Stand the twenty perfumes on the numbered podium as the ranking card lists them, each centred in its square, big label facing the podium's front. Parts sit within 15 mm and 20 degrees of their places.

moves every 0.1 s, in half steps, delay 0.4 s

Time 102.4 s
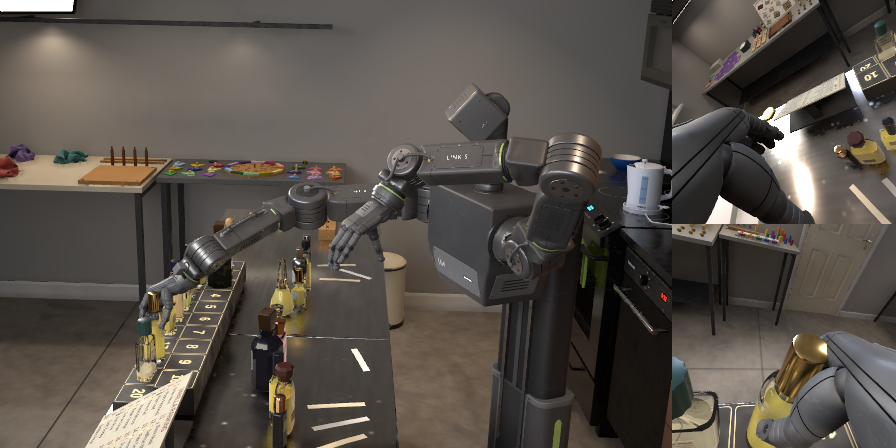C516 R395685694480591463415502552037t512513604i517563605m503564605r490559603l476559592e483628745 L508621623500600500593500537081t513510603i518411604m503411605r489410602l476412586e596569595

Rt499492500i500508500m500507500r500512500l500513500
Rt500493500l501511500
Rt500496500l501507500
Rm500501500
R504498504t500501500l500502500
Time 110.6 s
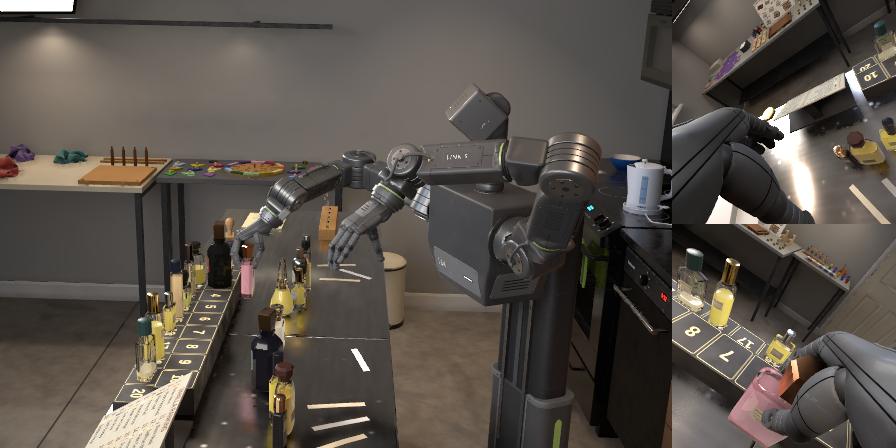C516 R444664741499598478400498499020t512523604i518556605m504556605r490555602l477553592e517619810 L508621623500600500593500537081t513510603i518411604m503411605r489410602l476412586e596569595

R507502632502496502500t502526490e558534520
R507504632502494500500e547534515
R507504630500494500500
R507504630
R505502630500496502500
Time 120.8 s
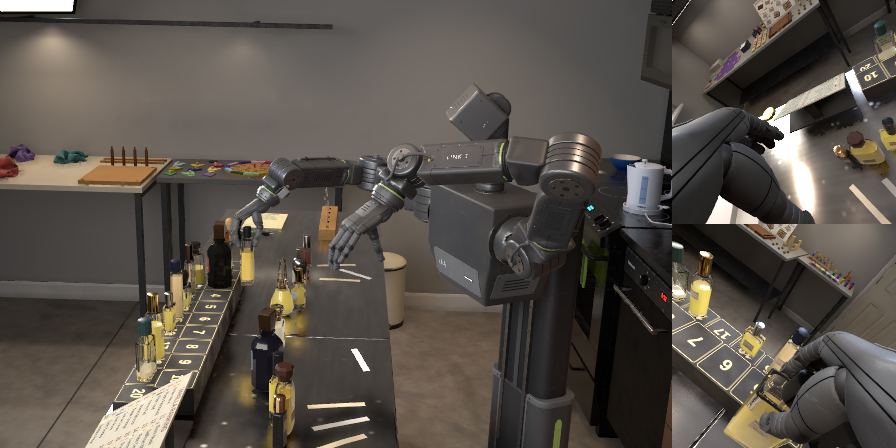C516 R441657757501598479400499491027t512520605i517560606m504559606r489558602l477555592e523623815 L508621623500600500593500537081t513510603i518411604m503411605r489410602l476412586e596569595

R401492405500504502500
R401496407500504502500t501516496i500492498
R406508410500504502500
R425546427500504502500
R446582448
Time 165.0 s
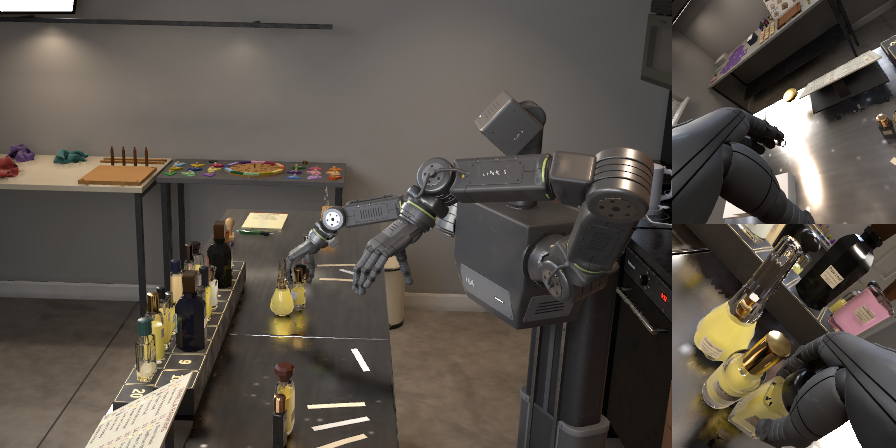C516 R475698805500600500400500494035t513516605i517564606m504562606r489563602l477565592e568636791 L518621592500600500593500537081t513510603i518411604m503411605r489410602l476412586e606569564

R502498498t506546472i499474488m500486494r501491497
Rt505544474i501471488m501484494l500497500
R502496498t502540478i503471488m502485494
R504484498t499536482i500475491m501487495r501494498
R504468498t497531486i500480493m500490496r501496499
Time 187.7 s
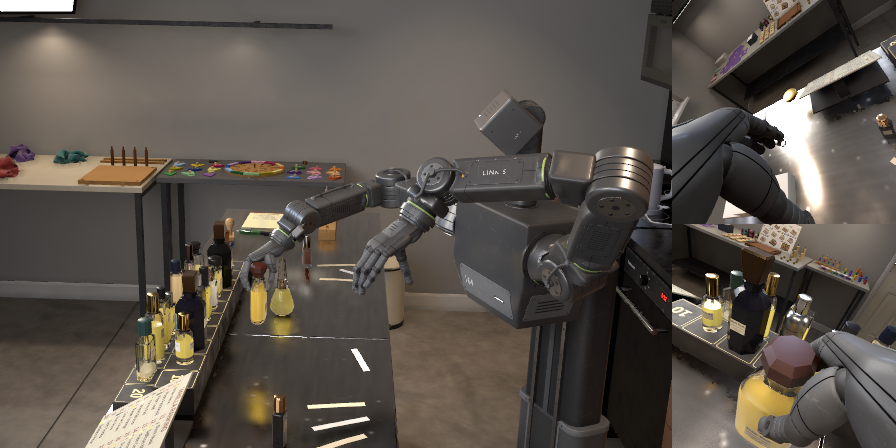C516 R453673722498591459400497497031t512516605i517560606m503559605r489556602l476555592e538625785 L518621592500600500593500537081t513510603i518411604m503411605r489410602l476412586e607568564

Rt501514497 B489452500
B487446500
B486442500
B485441500
B485441500
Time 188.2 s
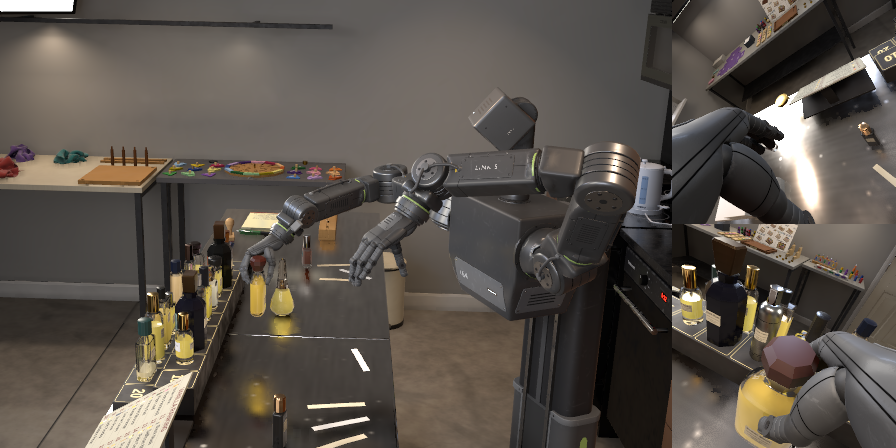C516 R451672736498591459400496497031t512516605i517560606m503560605r489556602l476555592e537625798 L517621606500600500593500537081t513510603i518411604m503411605r489410602l476412586e605568576

B486444499
B487448499
Rt501515497m501496499 B489454500
B490461500
B493471500
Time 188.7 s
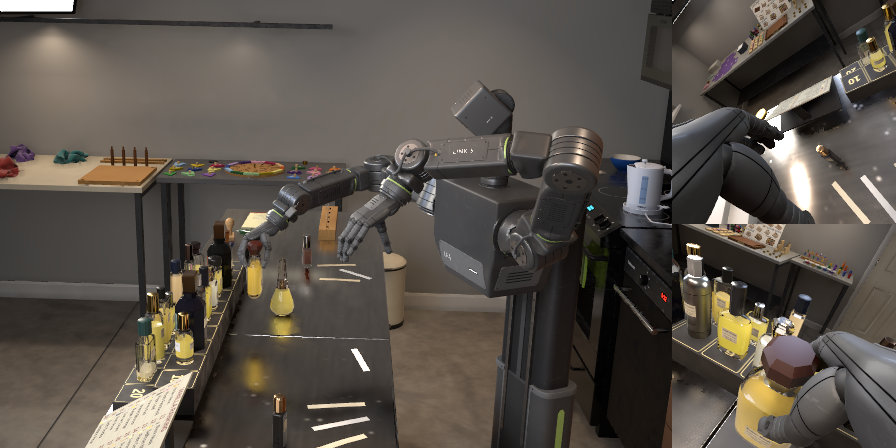C516 R447673768498591459400497497031t512516605i517560606m503560605r489556602l476555592e532625828 L512621639500600500593500537081t513510603i518411604m503411605r489410602l476412586e601568607

B495481500
hold
hold
hold
hold
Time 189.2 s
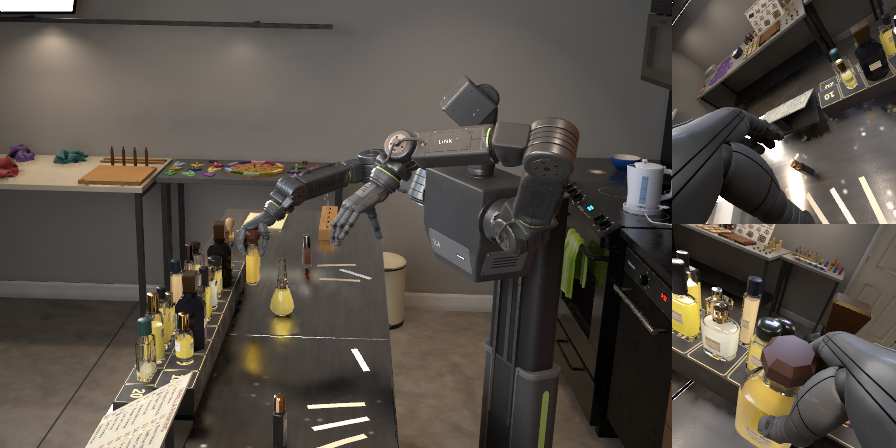C516 R444673790498591459400497498031t512516605i518560606m504560605r489556602l476555592e529625851 L509621660500600500593500537081t513510603i518411604m503411605r489410602l476412586e598569630

hold
hold
R500496528
R498492550
R496488581
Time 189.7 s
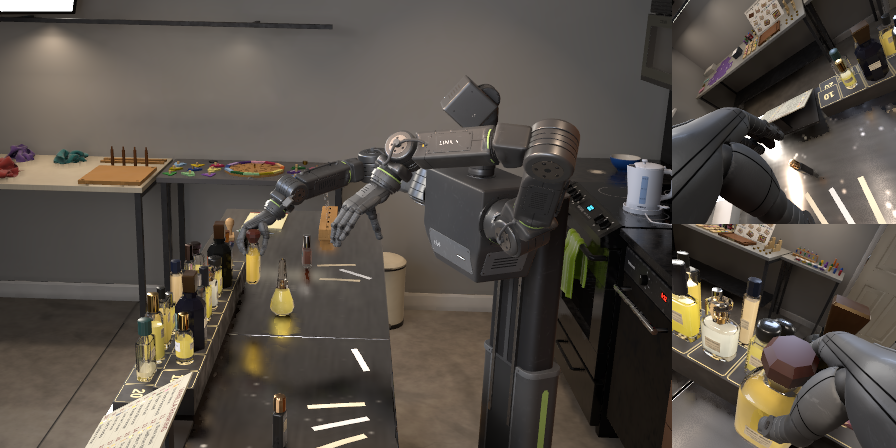C516 R444672789498591459400497497031t512516605i518560606m504560605r489556602l476555592e529625853 L509621659500600500593500537081t513510603i518411604m503411605r489410602l476412586e597568632

R495486601498498500500
R494488617
R497488623
R499488622498500500500
R497486621e518512505
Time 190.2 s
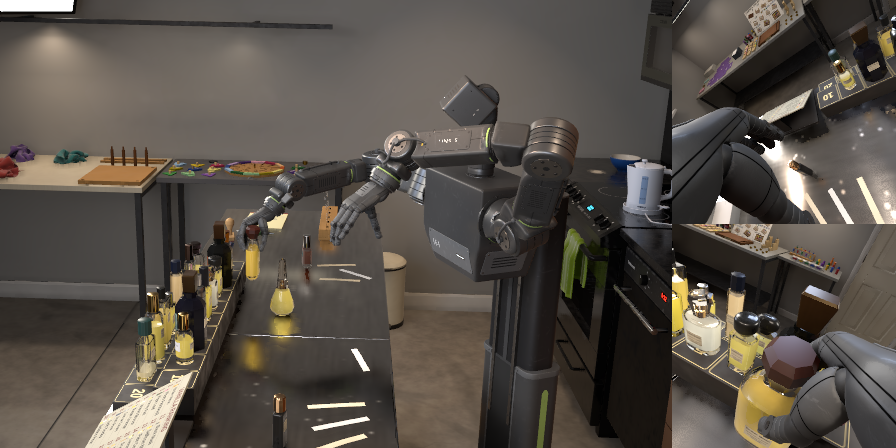C516 R443672800498591459400497497031t512516605i518560606m504560605r489556602l476555592e532626855 L509621660500600500593500537081t513510603i518411604m503411605r489410602l476412586e597568632

R484486613498498500500e492508497 L504500496
R463486603
R431490575498498500500
R409494549
R411510522
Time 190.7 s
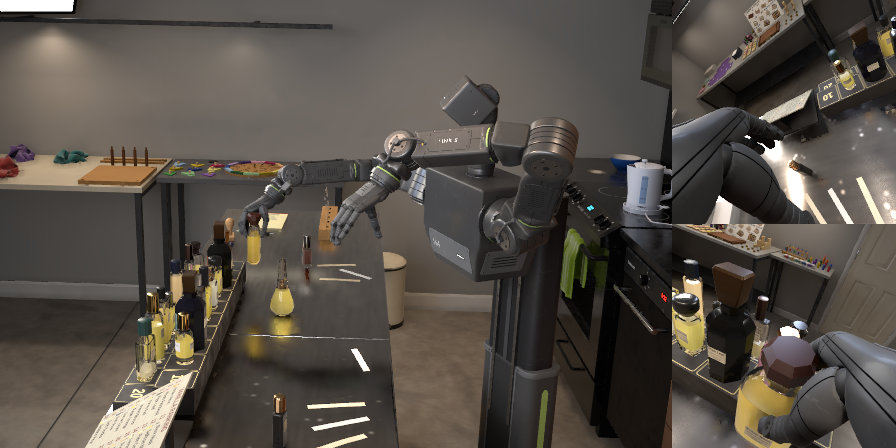C516 R441670826499590457400497497031t512516605i518560606m504560605r489556602l476555592e539629857 L509621661500600500593500537081t513510603i518411604m503411605r489410602l476412586e597568632

R432528509
R462542501
R486544499
R500536498
R504526498t501511498i500494499m500497500
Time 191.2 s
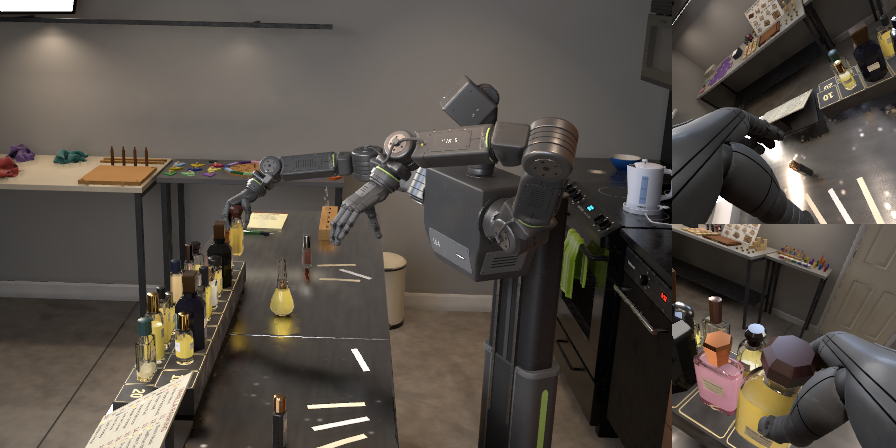C516 R426670839500589455400497495031t512516605i518560606m504560605r489556602l476555592e524623851 L508621661500600500593500537081t513510603i518411604m503411605r489410602l476412586e597568632

R504514498t500504500i500498500m500499500r500499500
R502506496t500499500i500501500m500501500r500501500l500501500
Ri500501500r500502500l500502500
Rt500498500i500502500m500502500r500503500l500503500
Rt500498500i500502500m500503500r500503500l500503500
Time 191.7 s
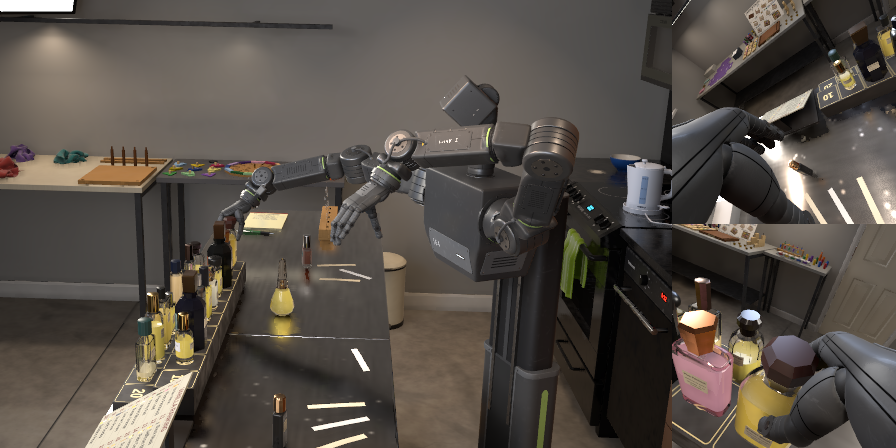C516 R422678839499590455400497496031t513516605i518560606m504560606r489556602l476555592e517623847 L509621661500600500593500537081t513510603i518411604m503411605r489410602l476412586e597568632

Rt500495500i500505500m500506500r500507500l500507500
Rt500493500i500508500m500509500r500512500l500515500
Rt500495500
Rm500504499
Rr501502500
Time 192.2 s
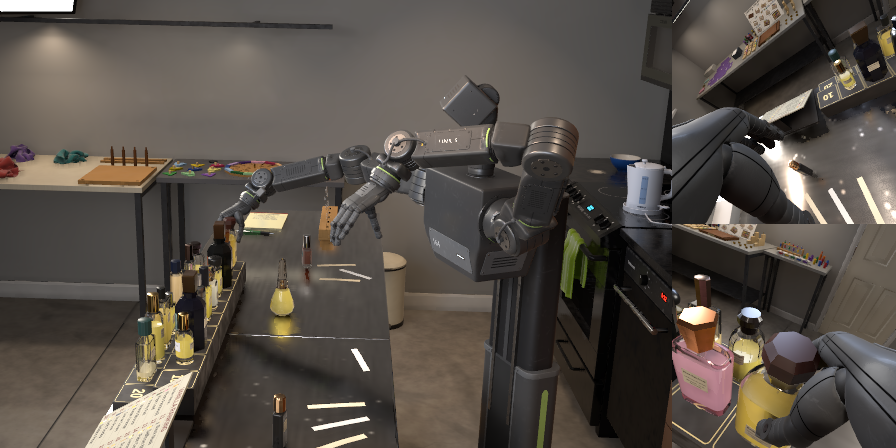C516 R422679839499590456400497496037t512513605i518563606m503563606r489560602l476559592e516623846 L509621661500600500593500537081t513510603i518411604m503411605r489410602l476412586e597568632

R504498498l501500500
Rt500501499
hold
R504496498
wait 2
R504468500
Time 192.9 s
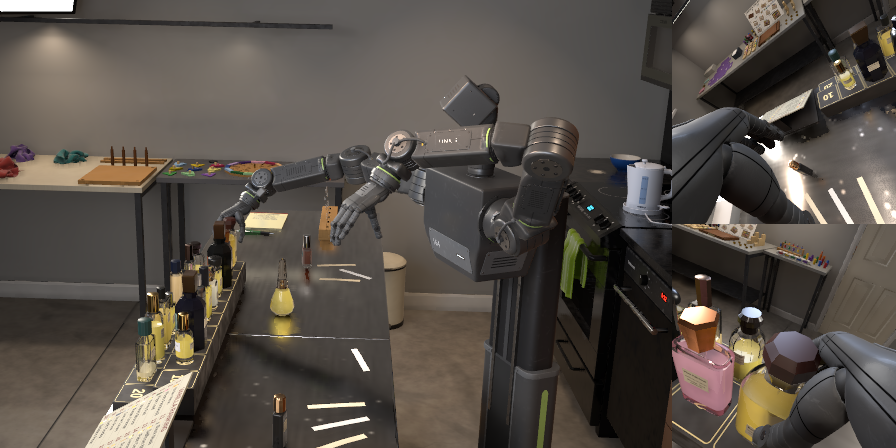C516 R422679839499590456400497496050t512508604i518571606m503571605r490571603l477573592e516623846 L509621660500600500593500537081t513510603i518411604m503411605r489410602l476412586e597568632

R504438500
R504400500
R506380502t500503500i500499499m500497500r500497500l500498500
R515380519502498502500t500506500m500499500l500497500
R525402542506496502500t502525496i499489499m500494499
R529454574512494501500t500504500i500498500m500499500
R531504598518492501500t500494501m500499501
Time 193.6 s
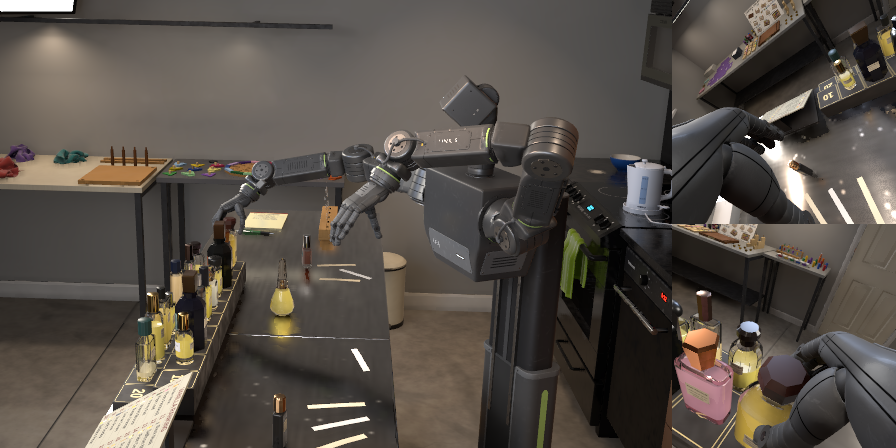C516 R422671839499590456400497496050t513508604i518571606m503571605r490571603l477572592e518622848 L509621661500600500593500537081t513510603i518411604m503411605r489410602l476412586e597568632

R538540610522490500500m500500501
R550552609522490502500
R573554591524490502500
R595554573524490502500
R614552556524490502500
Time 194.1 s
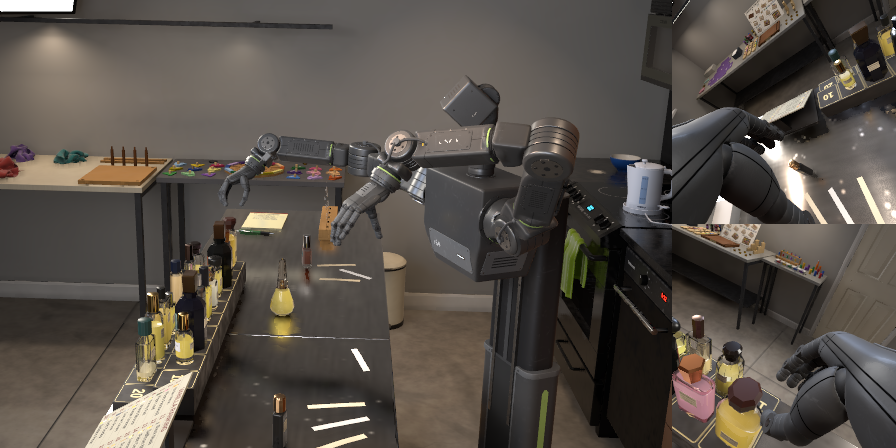C516 R426655850499592461400496493036t513518604i518566605m503568605r490568603l477569592e520620849 L509621660500600500593500537081t513510603i518411604m503411605r489410602l476412586e597568632

R622552547524488502500
R623552541524488502500
R623554539524488500500
R621554539522490500500
R619552540520490501500
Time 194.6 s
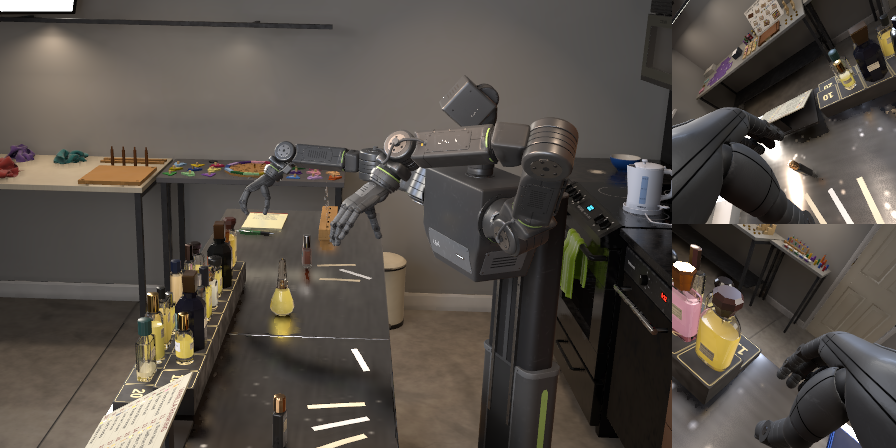C516 R442667870500597478401497485042t513512605i518567605m503567605r490568603l477569592e532626855 L509621660500600500593500537081t513510603i518411604m503411605r489410602l476412586e597568632

R605544535514494501500
R582534526510496499500e566524495
R549520517
R523510506
hold
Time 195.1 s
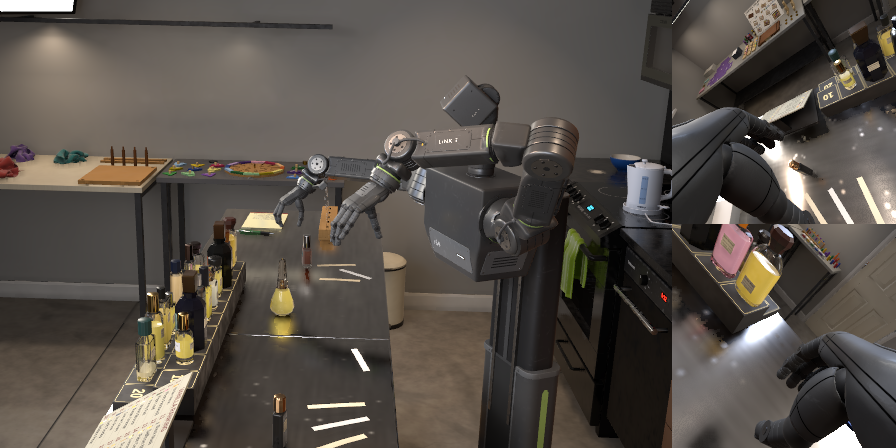C516 R467679880500600495403499476042t513512605i518567605m503567605r490568603l477569592e557634860 L509621660500600500593500537081t513510603i518411604m503411605r489410602l476412586e597568632

hold
hold
hold
hold
R504522498
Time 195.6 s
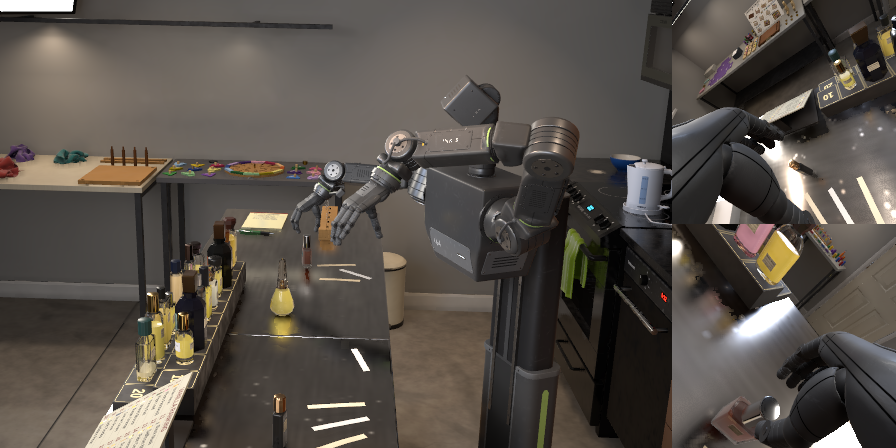C516 R478684884500600500403500475042t513512605i518567605m503567605r490568603l477569592e566637859 L509621661500600500593500537081t513510603i518411604m503411605r489410602l476412586e597568632

R504548498
R504568498
R502572500
R502562498
R502550498t500503500i500497500m500497500r500497500l500499500
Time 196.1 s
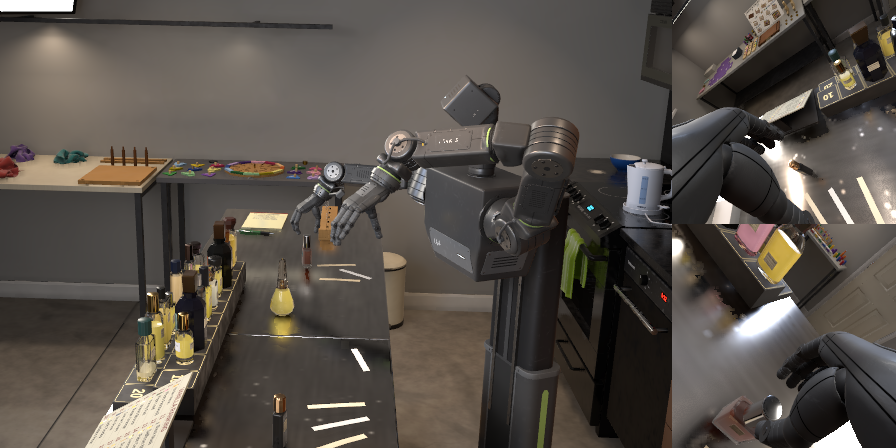C516 R478686884500600499403500475042t513512605i518567605m503567605r490568603l477569592e566638859 L509621660500600500593500537081t513510603i518411604m503411605r489410602l476412586e597568632

R504536498t500509500i500492500m500491500r500492500l500493500
R504524498t500512500i500488500m500488500r500488500l500489500
R502514500t500503500i500496501m500498500r500493499l500493500
R502504500t501515496i500493498m500496498r500494499l500493500
Rt504534485i499482494m500491496r500496500
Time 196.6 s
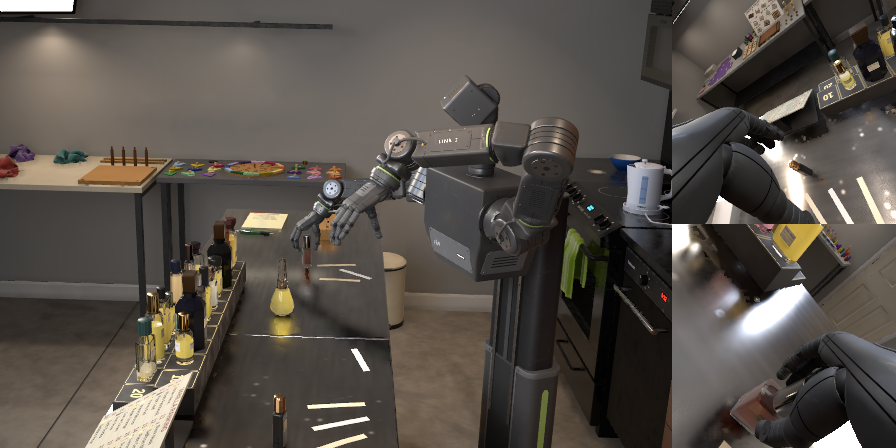C516 R478700884500600499403500475039t513513605i518566605m504565605r490566603l477569592e564642858 L509621661500600500593500537081t513510603i518411604m503411605r489410602l476412586e597568632

Rt507547469i499472488m500484494r500496500l500495500
Rt507546467i499470486m501484493r500491497
R502496498i500468485m501483493r501490496
R502486498t506544469i500468485m501482493r501491497
R502472496t504542472i500469486m501484493r501493498
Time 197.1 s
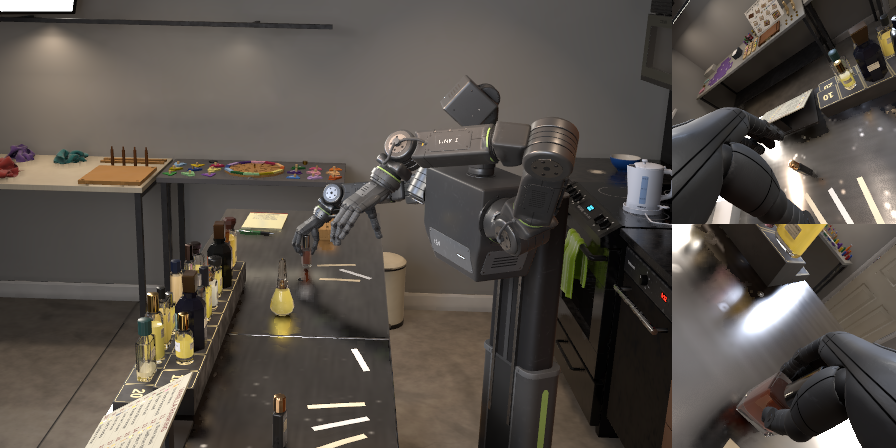C516 R478703884500600499403500475020t514525604i517558605m503557605r490556603l477556592e563643858 L509621661500600500593500537081t513510603i518411604m503411605r489410602l476412586e597568632

R499452486t501538477i500474490m501487495r500495499
R492440471t498533482i500478492m500489496r500497499
R480440441500502500500t496528487i501481494m500491497r500497499
R470450412500504500500t495524490i502483495m501492497
R460462393500506502500t495522491i501485496m501493497r500498499e502480504
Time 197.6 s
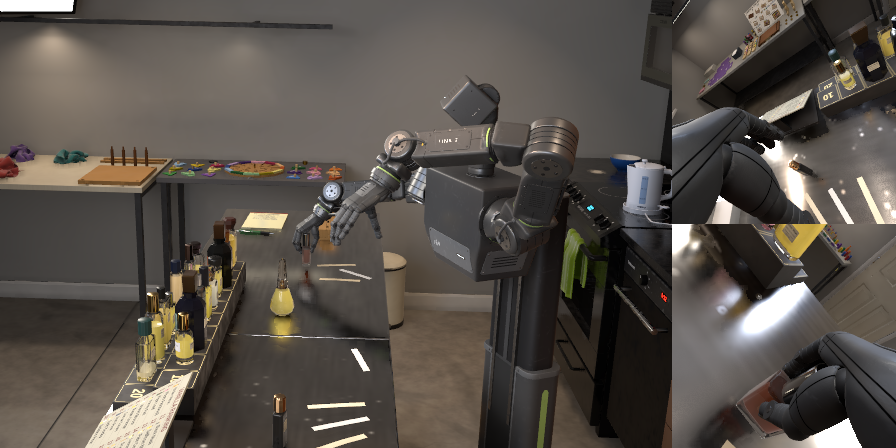C516 R478700884500600500403500475018t518526604i517558605m504556605r490553601l477554592e564642858 L509621661500600500593500537081t513510603i518411604m503411605r489410602l476412586e597568632

R458470385500508502500t496520493i500487497m501493498
R456474383498508502500t497519493m500494498
R457474381498508500500t499522492i500487496m500493498r501496499
R457474381498508500500
R457474381500508500500t500525490e452484501
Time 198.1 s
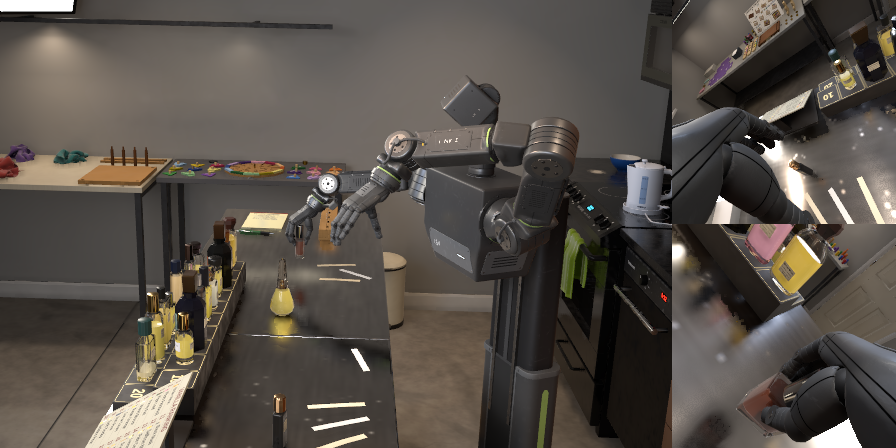C516 R472690868500600500403500477020t513524604i518558605m503556605r489555602l477554592e566637859 L509621660500600500593500537081t513510603i518411604m503411605r489410602l476412586e597568632

R457474381498508500500t501527489i499486496m501492497e442490498
R458476383498508500500t501528489r500495498e438490496
R458474383498508502500t502528488i499485495m500491497e429486493
R460474383500508502500
R459474381500508502500
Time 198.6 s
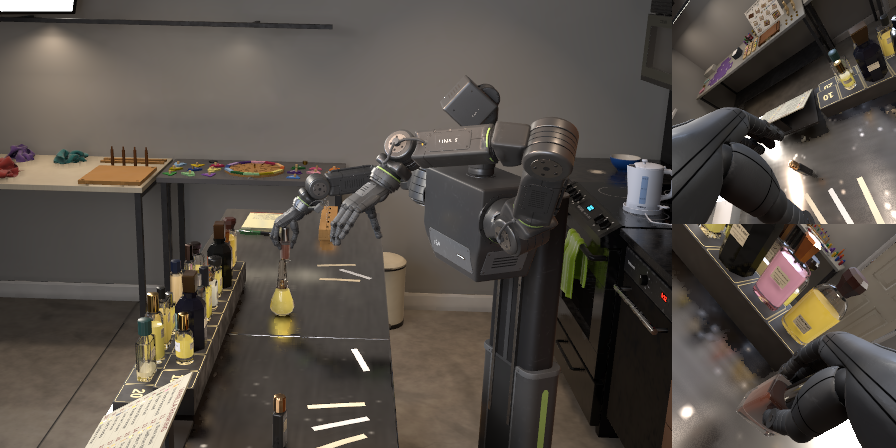C516 R462685843500600500401500483020t512523604i518556605m503556605r490556602l477554592e559632860 L509621661500600500593500537081t513510603i518411604m503411605r489410602l476412586e597568632

R460476385500508500500t502527489m501492497
R465478400
R472482422
R485488453t501525490i500486496r501496499
R496492478i500487496
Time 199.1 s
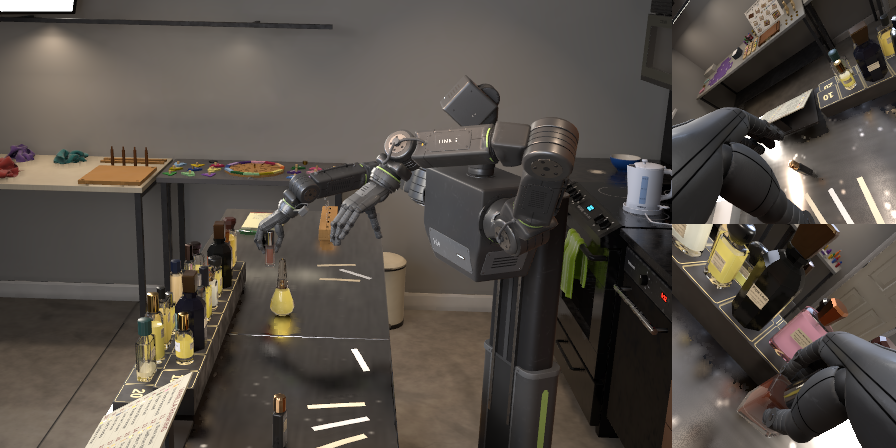C516 R452680818500600500401500489020t512524604i517557605m503556605r489556602l477554592e543629858 L509621660500600500593500537081t513510603i518411604m503411605r489410602l476412586e597568632

hold
hold
hold
hold
R502498498
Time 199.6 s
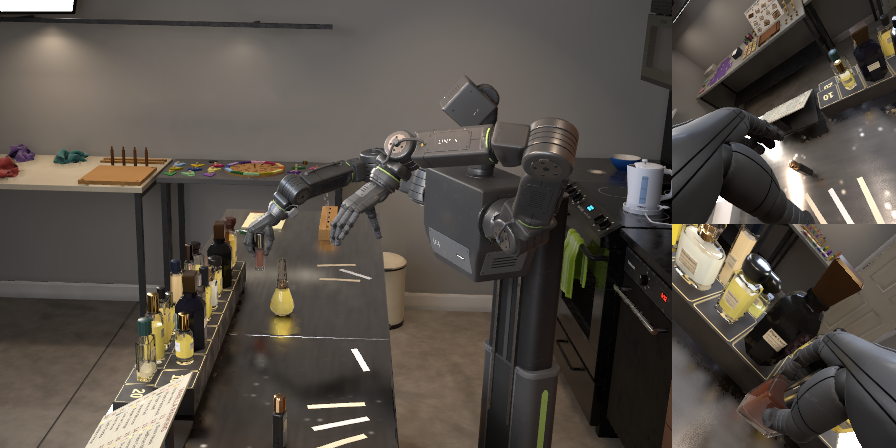C516 R447678805500600500400500491020t512523604i518557605m504556605r490556602l477554592e530625854 L509621660500600500593500537081t513510603i518411604m503411605r489410602l476412586e597568632

R502498498
R500500500t502524491
hold
R502498500
hold
hold
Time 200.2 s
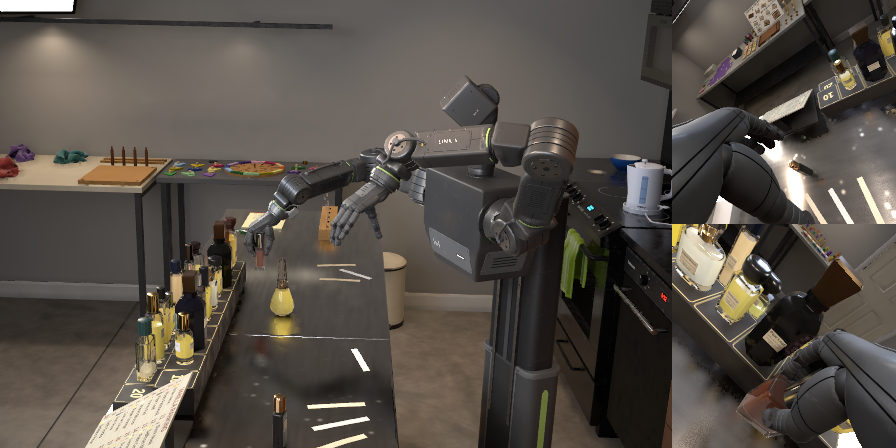C516 R447678805500600500400500491020t512523604i518557605m504556605r490556602l477554592e530625854 L509621660500600500593500537081t513510603i518411604m503411605r489410602l476412586e597568632

B501502500
B503508500
B507516500
B511525500
B515533500
B517541500
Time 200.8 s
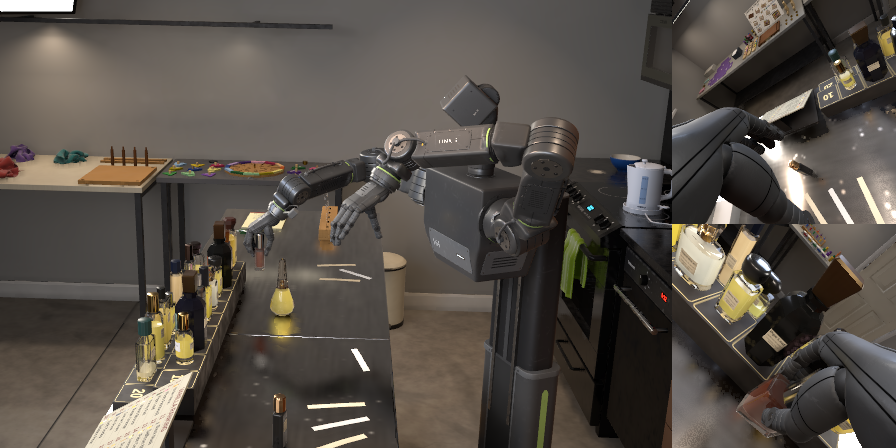C516 R447678805500600499400500491020t513523604i518557605m504556605r490556602l477554592e530625854 L509621660500600500593500537081t513510603i518411604m503411605r489410602l476412586e597568632

B520548500
B523553500
B525558500
B526561500
B527564500
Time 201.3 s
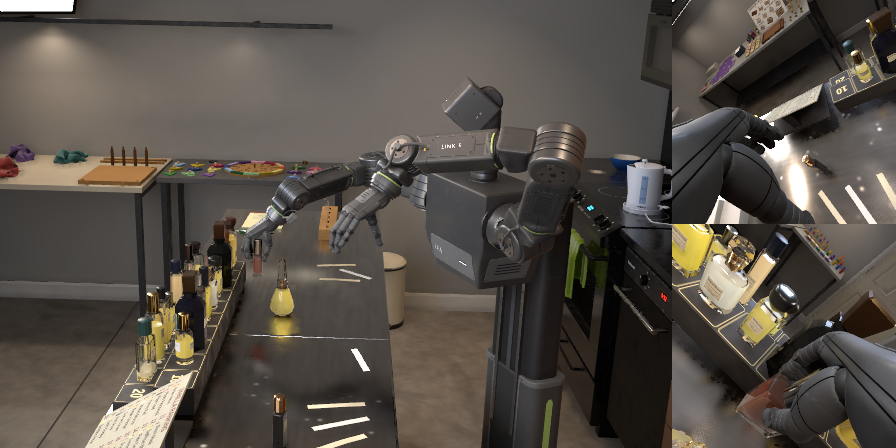C516 R447678790500600499400500491020t513523604i518557605m504556605r490556602l477554592e529625838 L508621645500600500593500537081t513510603i518411604m503411605r489410602l476412586e597569616

B528565500
B529566500
B528565500
R502498500 B527563500
B525559500
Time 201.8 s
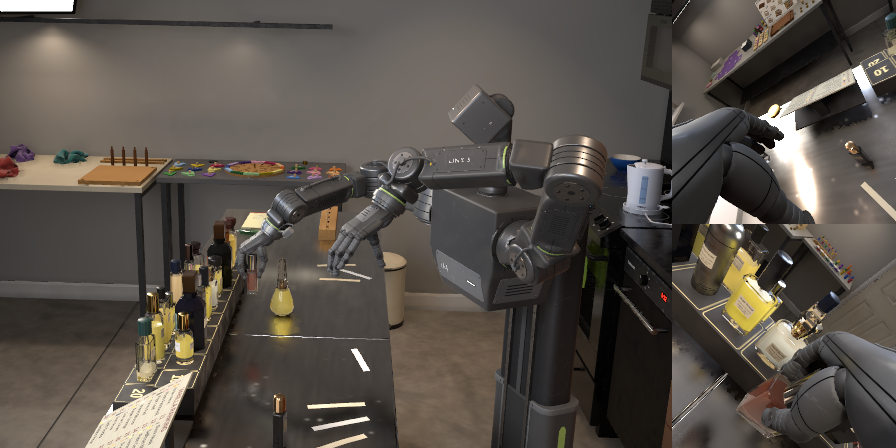C516 R446678756500600499400500491020t513523604i518557605m504556605r490556602l477554592e528625805 L507621611500600500593500537081t513510603i518411604m503411605r489410602l476412586e596569583

B524555500
B521549500
B519543500
B515536500
B512528500
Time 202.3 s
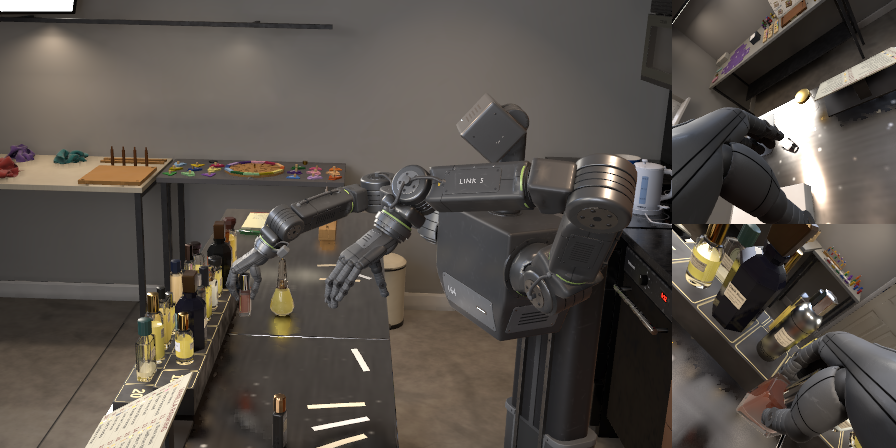C516 R445678719500600500400500491020t513523604i518557605m504556605r490556602l477554592e528625768 L506621574500600500593500537081t513510603i518411604m503411605r489410602l476412586e595568546

B508519500
B505511500
hold
hold
hold
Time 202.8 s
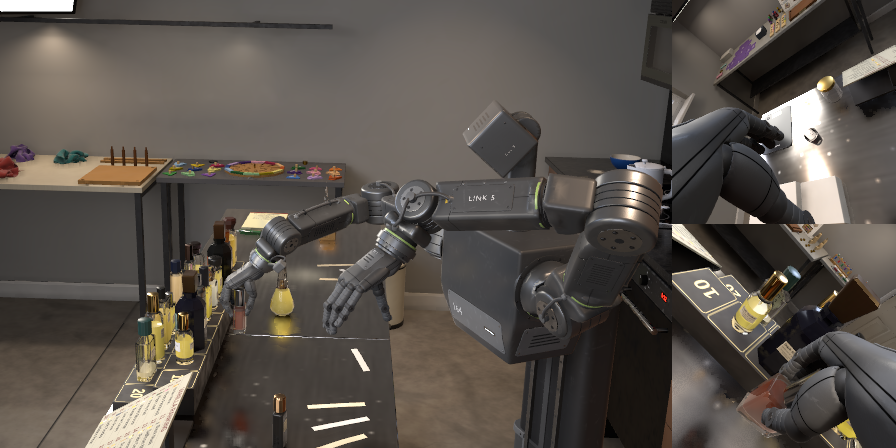C516 R444678695500600500400500491020t513523604i518557605m504556605r490556602l477554592e527625745 L506621550500600500593500537081t513510603i518411604m503411605r489410602l476412586e594568523

hold
hold
hold
hold
hold
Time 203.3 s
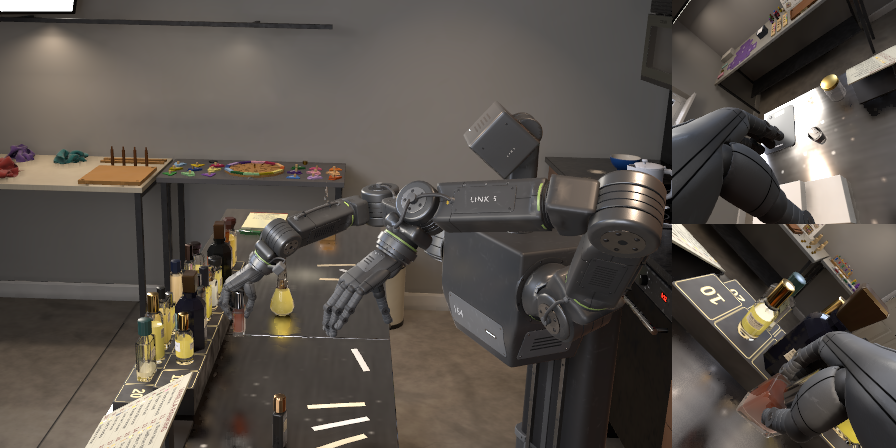C516 R444678693500600499400500491020t513523604i518557605m504556605r490556602l477554592e527625742 L506621549500600500593500537081t513510603i518411604m503411605r489410602l476412586e594568520

hold
R492498474
R482498445
R471500410500502500500
R466500388
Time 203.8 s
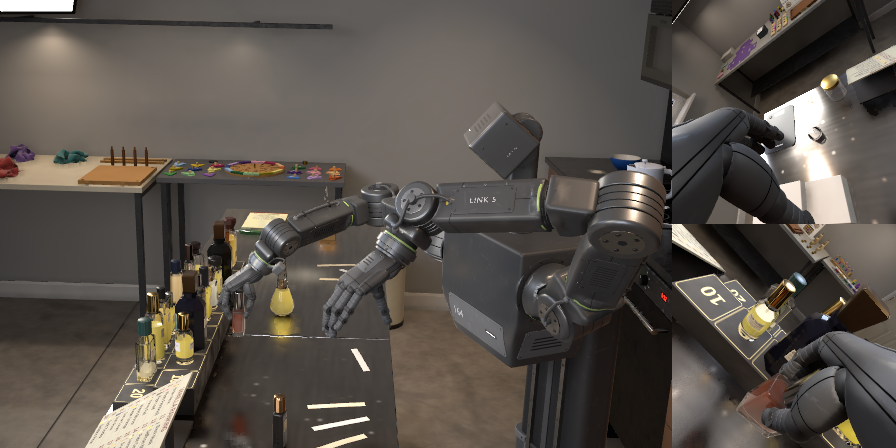C516 R444678693500600500400500491020t513523604i518557605m504556605r490556602l477554592e527625742 L506621548500600500593500537081t513510603i518411604m503411605r489410602l476412586e594568520

R469500372
R474500367500502502500
R471502372500504502500e408478412
R458500383e413480406
R428500413500504502500
